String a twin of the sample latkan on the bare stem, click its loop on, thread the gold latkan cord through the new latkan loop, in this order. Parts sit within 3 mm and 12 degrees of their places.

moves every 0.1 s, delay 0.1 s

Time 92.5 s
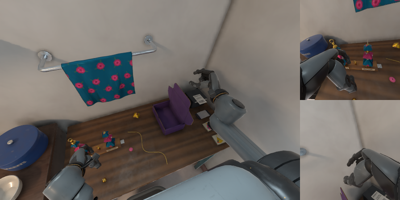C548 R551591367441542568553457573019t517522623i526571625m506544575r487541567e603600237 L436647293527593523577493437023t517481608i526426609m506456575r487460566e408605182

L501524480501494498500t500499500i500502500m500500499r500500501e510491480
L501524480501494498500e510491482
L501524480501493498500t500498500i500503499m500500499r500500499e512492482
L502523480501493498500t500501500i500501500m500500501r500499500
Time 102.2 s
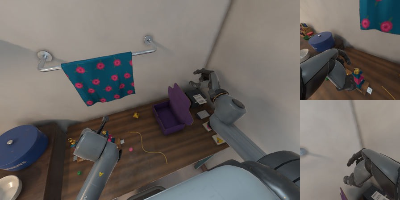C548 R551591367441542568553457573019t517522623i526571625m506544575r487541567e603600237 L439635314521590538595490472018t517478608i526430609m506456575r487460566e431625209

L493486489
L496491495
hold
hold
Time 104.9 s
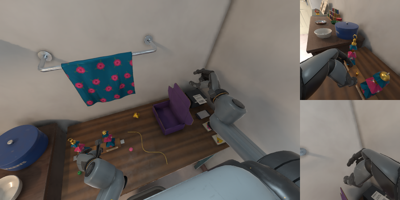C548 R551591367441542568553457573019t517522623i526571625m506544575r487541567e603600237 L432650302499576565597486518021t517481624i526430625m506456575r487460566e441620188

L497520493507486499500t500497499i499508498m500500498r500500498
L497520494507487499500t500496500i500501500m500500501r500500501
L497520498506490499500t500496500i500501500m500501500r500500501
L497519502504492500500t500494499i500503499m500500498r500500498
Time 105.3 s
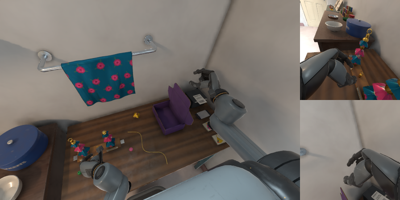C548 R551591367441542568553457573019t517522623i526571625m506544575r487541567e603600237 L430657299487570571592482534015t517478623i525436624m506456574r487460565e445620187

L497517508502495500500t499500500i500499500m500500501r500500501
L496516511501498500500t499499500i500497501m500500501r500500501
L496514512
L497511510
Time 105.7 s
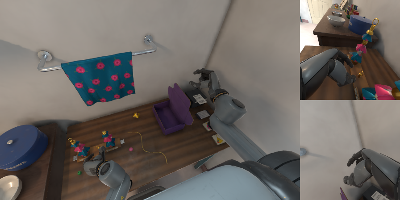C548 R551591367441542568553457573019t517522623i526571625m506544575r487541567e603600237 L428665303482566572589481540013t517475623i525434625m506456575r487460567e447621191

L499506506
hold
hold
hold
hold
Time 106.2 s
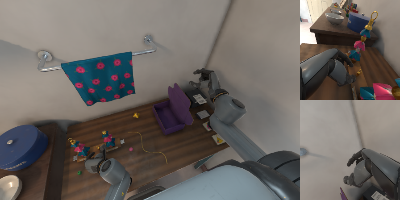C548 R551591367441542568553457573019t517522623i526571625m506544575r487541567e603600237 L428668305482567572589481540013t516474623i525433625m506456575r487460567e447622194

L498504505
L496508511
L496509514
L496508513e496504513
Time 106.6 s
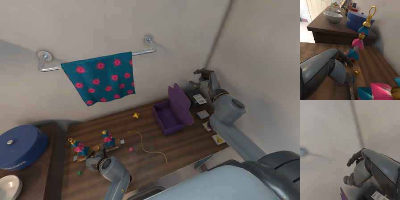C548 R551591367441542569553457573019t517522623i526571625m506544575r487541567e603600237 L427670308482567572590481540013t516474623i525433625m506456575r487460567e446623197

L497505510e496503511
L498503507e498502508
L499502504
hold
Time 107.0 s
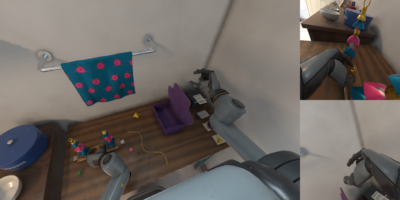C548 R551591367441542568553457573019t517522623i526571625m506544575r487541567e603600237 L426672312482567572589481540013t516474623i525433625m506457575r487460567e445624201

hold
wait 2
Lt500495500i499506500
L500500501
Li499506500
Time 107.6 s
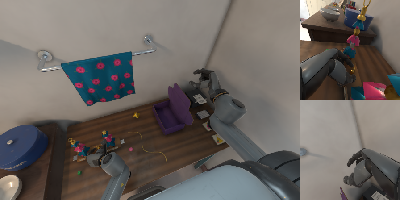C548 R551591367441542569553457573019t517522623i526571625m506544575r487541567e603600237 L426672312482567572589481540010t516472623i525435625m506457575r487460567e445625202

Lt500496500i499506499
Lt500497500i499506500
Lt500497500i499505500
Lt500496500i499505500
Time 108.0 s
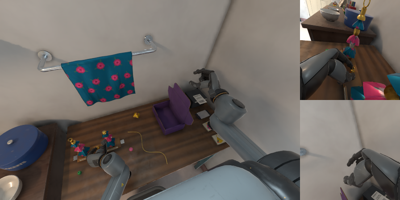C548 R551591367441542569553457573019t517522623i526571625m506544575r487541567e603600237 L426672312482567572589481540001t517468623i524443625m506456575r487460567e445625202

Lt501500500i500503500
Lt501496499i500505498m500500499r500500499
Lt501492497i499509496m500500497r500500497
Lt501488496i499512494
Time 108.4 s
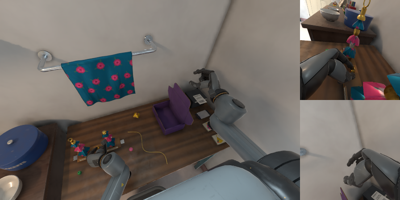C548 R551591367441542569553457573019t517522623i526571625m506544575r487541567e603600237 L426672312482567572589481540000t517467623i524445625m506456574r487459567e445625202

Li499511495m500500497r500500497
Li499511496m500500497r500500497
Lt503489497m500500497r500500497
Lm500500497r500500497
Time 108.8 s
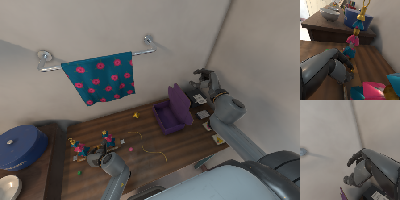C548 R551591367441542568553457573019t517522623i526571625m506544575r487541567e603600237 L426672312482567572589481540000t515466623i524446625m506456570r487459563e445625202

hold
Lm500500497r500500497
hold
hold
Lt504490497m500500497r500499498
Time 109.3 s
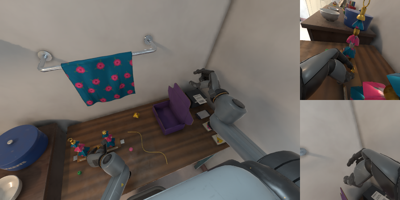C548 R551591367441542568553457573019t517522623i526571625m506544575r487541567e603600237 L426672312482567572590481540000t515466623i524446625m506456566r487459559e445625202

hold
hold
L500495501m500499499r500499499
L500489500
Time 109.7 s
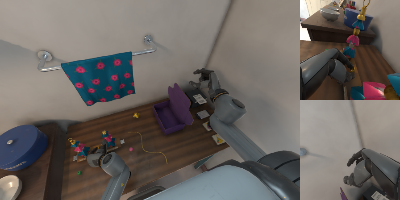C548 R551591367441542568553457573019t517522623i526571625m506544575r487541567e603600237 L426672312482567572590481540000t516466623i524446625m506456564r487458557e445625202

L502486495
L503485489
L504482484500503500500
L504480482500508500500
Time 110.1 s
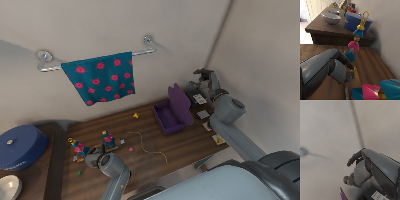C548 R551591367441542568553457573019t517522623i526571625m506544575r487541567e603600237 L427666310482567572589480540000t516466623i524446625m506455563r486458556e446624199

L503480488500513500500e483490475
L501480496500517500500e476490479
L500480501500519500500e474490482
L500480502500519500500e474490485
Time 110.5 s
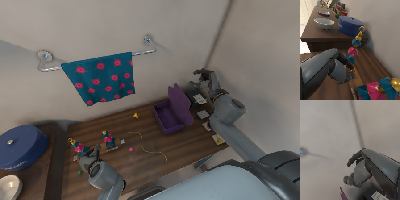C548 R551591367441542569553457573019t517522623i526571625m506544575r487541567e603600237 L429657305498567574596481520000t516466623i524446625m506455563r486458556e440620189

L500480503501519500500e473489488
L500479504501519500500e471488490
L500479505500519500500
L500480506500519500500
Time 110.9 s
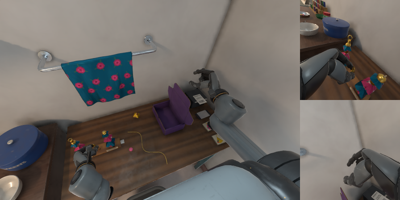C548 R551591367441542568553457573019t517522623i526571625m506544575r487541567e603600237 L429649306517566573598481495000t516466623i524446625m506455563r486458556e428615183

L502480507500520500500
L502480508500519500500e464485503
L503481509500519499500e462483507
L503482510500519499500e463482510
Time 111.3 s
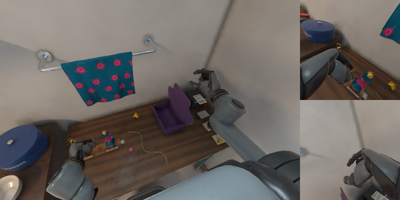C548 R551591367441542568553457573019t517522623i526571625m506544575r487541567e603600237 L431639309539566564591481464000t516466623i524446625m506455563r486458556e414610183

L504483511500519500500e464481513
L505484512500519500500e464479516
L506485512500518500500e467479518
L505488510500515500500e472480517
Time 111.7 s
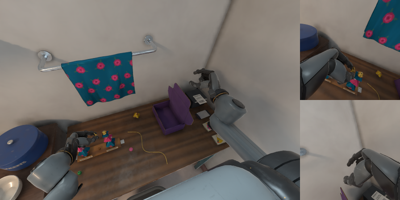C548 R551591367441542569553457573019t517522623i526571625m506544575r487541567e603600237 L434632314556566550577481439000t516466623i524446625m506455563r486458556e399601188

L503493506500509500500e484487511
L501497502
hold
hold
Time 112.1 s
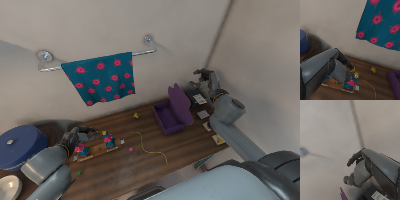C548 R551591367441542568553457573019t517522623i526571625m506544575r487541567e603600237 L436629316561566543570481431000t516466623i524446625m506455563r486458556e391596193

hold
hold
L505501503
L511502506
L513502506
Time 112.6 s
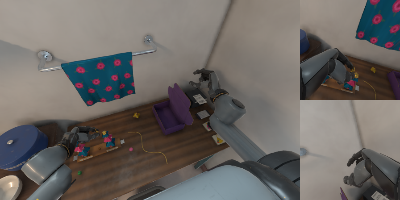C548 R551591367441542568553457573019t517522623i526571625m506544575r487541567e603600237 L437629316561566543570481431000t516466623i524446625m506455563r486458556e392597194

L511503505
L506504503
L502505501
L500506500
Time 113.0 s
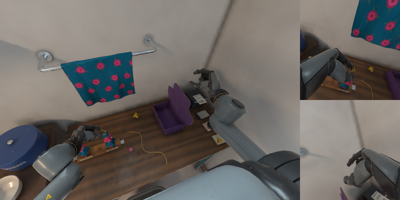C548 R551591367441542568553457573019t517522623i526571625m506544575r487541567e603600237 L441631318561566544570481431000t516466623i524446625m506455563r486458556e394601197

L500506500
hold
hold
hold
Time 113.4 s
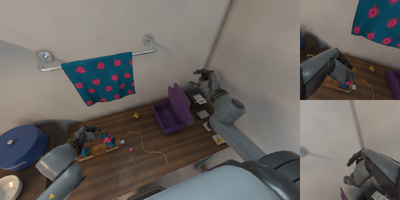C548 R551591367441542568553457573019t517522623i526571625m506544575r487541567e603600237 L441633319561566544570481431000t516466623i524446625m506455563r486458556e395602197

hold
Lt502495499i500506498
Lt501500500i500501500
Lt500501500i500499500
Lt500501500i500499500
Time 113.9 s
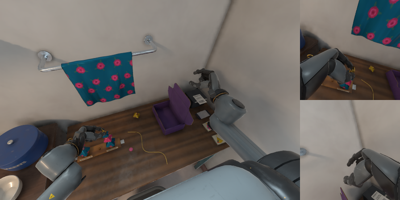C548 R551591367441542568553457573019t517522623i526571625m506544575r487541567e603600237 L441633319561566544570481431001t516467623i524444625m506455563r486458556e395602197

Lt500502500i500498500
Lt500503500i500497500
Lt500509500i501489499m500501504r500501504
Lt500510500i501487499m500501507r500502506
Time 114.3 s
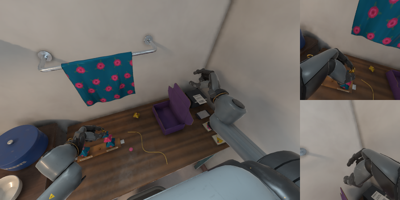C548 R551591367441542568553457573019t517522623i526571625m506544575r487541567e603600237 L441633319561566544570481431004t516470623i524442625m506455563r486458556e395602197

Lt501507500m500502508r500502507
Lt501502500m500500506r500501506
Lm500499505r500500504
Lm500499503r500500503
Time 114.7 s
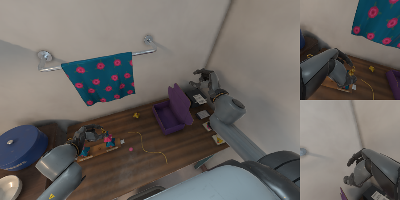C548 R551591367441542568553457573019t517522623i526571625m506544575r487541567e603600237 L441633319561566544570481431017t517478623i526430624m506457572r487460565e395602197

hold
Lm500500501
L500499500499496499500
L501499499497490498500
L502498499496485497500
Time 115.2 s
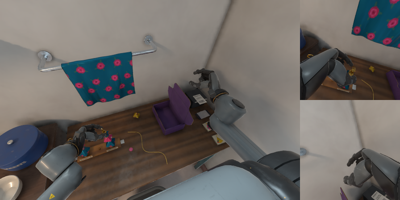C548 R551591367441542568553457573019t517522623i526571625m506544575r487541567e603600237 L441633319560566545571480433017t517477623i526430624m506456575r487460567e396603197

L502498499496482497500e521520505
L502498499496482497500
L502498499496482497500
L502498499496482497500
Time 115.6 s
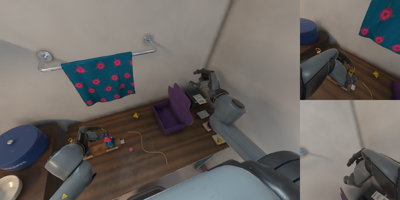C548 R551591367441542568553457573019t517522623i526571625m506544575r487541567e603600237 L441632318551566554584473454017t517477623i526430624m506456575r487460567e404611198

L502498500495482497500
L502498500495482497500e521515518
L502498500496482497500
L502498500496482497500
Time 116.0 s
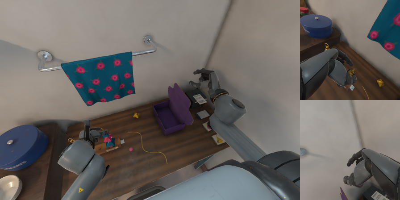C548 R551591367441542569553457573019t517522623i526571625m506544575r487541567e603600237 L441631318539568562592466480017t517477623i526430624m506456575r487460567e414618204

L502498500495482497500
L503497500495482497500
L502498500495482497500e522508522
L502498500496483497500
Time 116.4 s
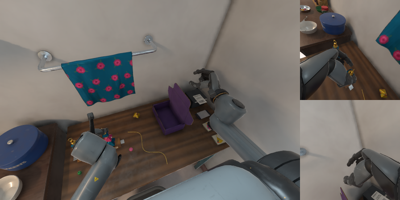C548 R551591367441542569553457573019t517522623i526571625m506544575r487541567e603600237 L441630318526570566592461504017t517477623i526430624m506456575r487460567e425624212

L502498500496484497500e528506517
L502498500497488498500
L501499500
hold
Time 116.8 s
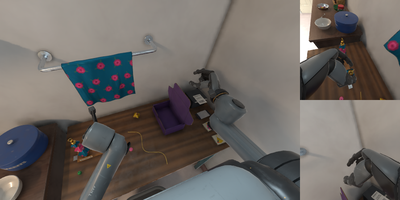C548 R551591367441542569553457573019t517522623i526571625m506544575r487541567e603600237 L442629318514573567586458529017t517477623i526430624m506456575r487460567e435626219

hold
hold
hold
hold
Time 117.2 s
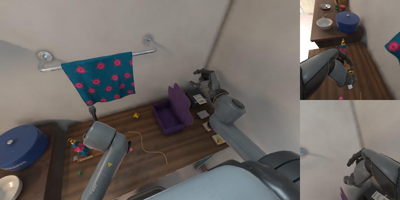C548 R551591367441542569553457573019t517522623i526571625m506544575r487541567e603600237 L442629318512574567585458531017t517477623i526430624m506456575r487460567e436626220

Lt500496500i500503500
L499500500
Lt500496500
Lt500497500i500503500
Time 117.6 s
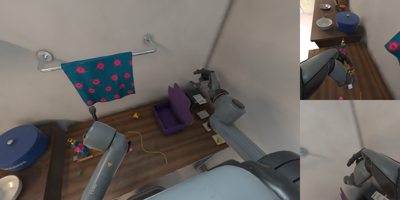C548 R551591367441542568553457573019t517522623i526571625m506544575r487541567e603600237 L442629318512574567585458531014t517474623i525432624m506456575r487460567e435626219

Lt500497500
Lt500497500i500503500
Lt500497500i500503500
Lt500497500i500503500
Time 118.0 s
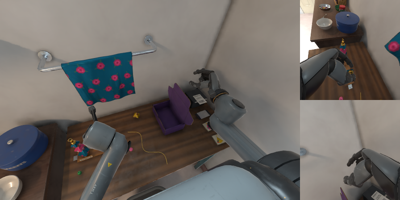C548 R551591367441542568553457573019t517522623i526571625m506544575r487541567e603600237 L442629318512574567585458531009t517471623i525435624m506456575r487460567e435626219

Lt500497500i500503500
Lt500497500i500503500
Lt500497500i500503500
Lt500497500i500503500
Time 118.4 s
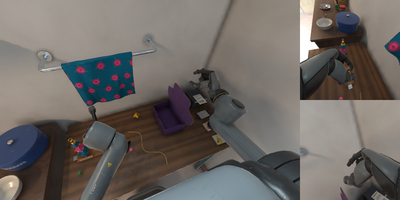C548 R551591367441542568553457573019t517522623i526571625m506544575r487541567e603600237 L442629318512574567585458531004t517468623i525438624m506456575r487460567e435626219

Lt500497500i500503500
Lt500497500i500503500
Lt500497500i500504500
Lt500496500
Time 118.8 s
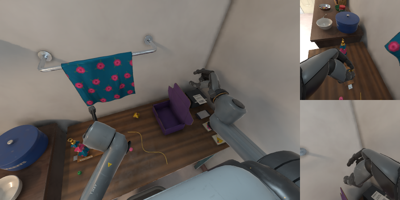C548 R551591367441542568553457573019t517522623i526571625m506544575r487541567e603600237 L442629318512574567585458531000t517464623i525442625m506456575r487460567e435626219

Li500504500
Lt500496500i500504500
Lt499500500i500504500
Lt500499500i500501500
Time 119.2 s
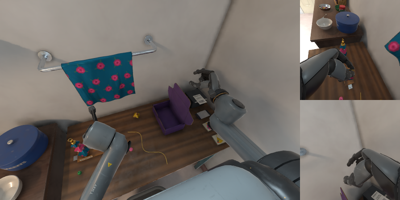C548 R551591367441542568553457573019t517522623i526571625m506544575r487541567e603600237 L442629318512574567585458531000t517461624i524445625m506456575r487460567e435626219

Lt501495498i500504498m500500499r500500499
Lt501493497i499505497m500500497r500500497
Lt501492498i499506498
L499500501t501494498m500500497r500500497
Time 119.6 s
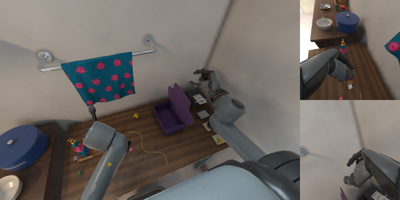C548 R551591367441542568553457573019t517522623i526571625m506544575r487541567e603600237 L442629318512574567585458531000t517460623i524447624m506456574r487460566e435626219

Lm500500497r500500497
Lm500500497r500500497
Lm500500497r500500497
hold
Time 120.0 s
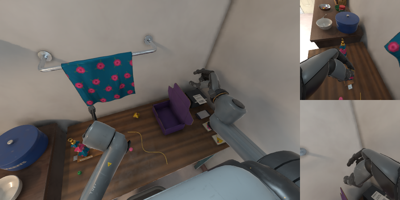C548 R551591367441542568553457573019t517522623i526571625m506544575r487541567e603600237 L441629319512574567585458531000t516459623i524448625m506456570r487460562e435626220

Lm500500497r500499498
hold
hold
Lm500499498r500499499
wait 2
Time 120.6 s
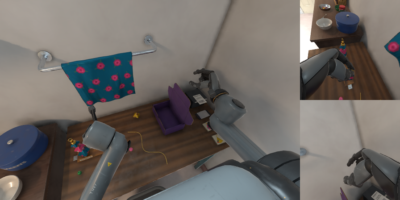C548 R551591367441542568553457573019t517522623i526571625m506544575r487541567e603600237 L441629319512574567585458531000t516459623i524448625m506456565r487458558e435626220

L499504500t503487495i499512494m500500501r500500501
L499507500t504476489i498523487
L499508500t506469484i498528482r500499500
L499511501t505474488i498522487m500500499
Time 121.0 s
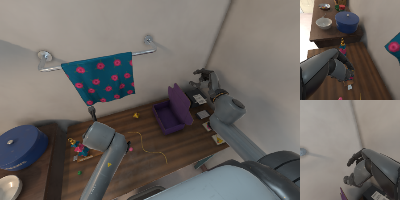C548 R551591367441542569553457573019t517522623i526571625m506544575r487541567e603600237 L441630319512573567585458531000t516459623i524450623m506455566r487458559e435626219

L498513501t506478490i499516491m500500499r500500499
L498515501t505477490i499516491
Lt505476489i499517490
L499515501t506474488i499517490
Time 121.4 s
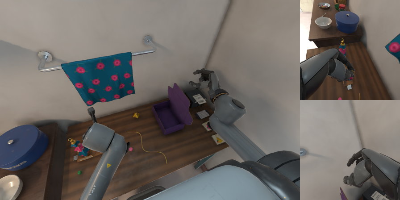C548 R550591367441542569553457573019t517522623i526571625m506544575r487541567e602600238 L440630319512572568585457530000t515460623i523454621m506455565r487458558e434626219

L499515502
Lt506471487i498518489
hold
Lt507469486i499520488
L499514501
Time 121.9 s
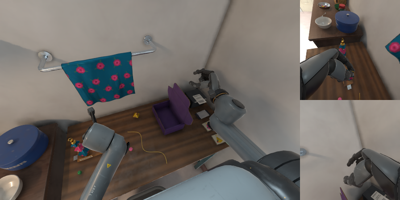C548 R550591367441542569553457573019t517522623i526571625m506544575r487541567e602600238 L440630319512572569585457530000t514460623i523455621m506455565r487458558e434626219

L499510501t506475489i499514491m500500499r500499499
L499504501t505478491i499510494
L500499502497499500500t505481493i499508495
L500496502498496500500t504485495i499507497m500500499r500500499
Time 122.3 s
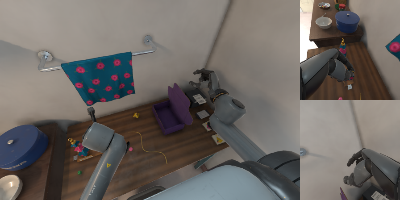C548 R550591367441542569553457573019t517522623i526571625m506544575r487541567e602600238 L441630319512573567585457531000t514460623i523454622m506455564r486457557e435626219

L501495500499491501500t503488496i499508496
L502495499500486501500t503491497i499508496e511500513
L503497500500484501500t503492497i499508496
L502499500500486501500t503492498e519500511
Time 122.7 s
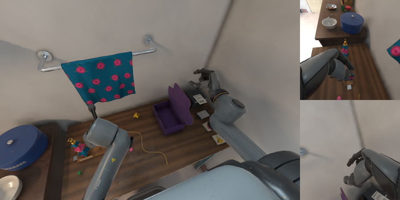C548 R551591367441542568553457573019t517522623i526571625m506544575r487541567e603600237 L441628318504574567580458542000t515458623i524451623m506455563r486457556e439626223

L501500500500491500500t503493498
Li499507497
hold
hold
